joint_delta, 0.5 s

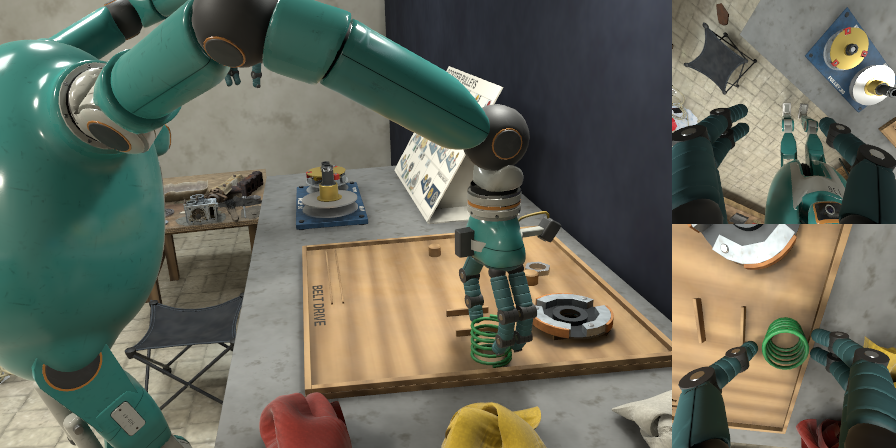R joints 53 116 -84 80 -54 58 -98, 250 -706 53, 0 0 -100, -42 -91 0, 59, tips 0 -38 145, 12 38 147, -12 38 147. L joints 111 56 -68 88 -73 105 -30, 484 146 284, -1 1 -100, 0 -100 -1, 79, tips 0 49 146, 12 -48 147, -12 -48 147. Torso joints 468. Base. Camera -317 -1100 441, 60 72 -34, 75 -66 -7

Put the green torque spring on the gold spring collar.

R499500498501502495499471t500510500i500489500m500492500 L500500500500500500500501t500500500i500500500m500500500 B500500500
